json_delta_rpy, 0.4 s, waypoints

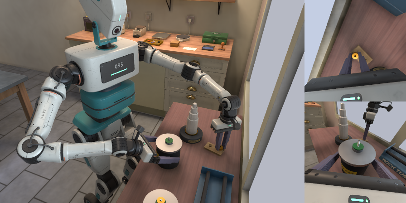R 469 -10 71, 31 83 -47, 94 -35 0, 128. L 623 216 28, 0 0 -100, -54 -84 0, 24. Base. Camera 888 -587 779, -57 63 -53, 74 67 0

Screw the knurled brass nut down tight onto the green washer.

{"right": {"position": {"x": -0.1, "y": -1.0, "z": -0.5}, "rotation": {"roll": -0.1, "pitch": -0.1, "yaw": -0.1}, "grip": 0.82}, "left": {"position": {"x": 0.0, "y": 0.0, "z": 1.0}, "grip": 0.15}, "base": {"forward": 0.2, "left": 0.1, "turn_left": 0.0}}
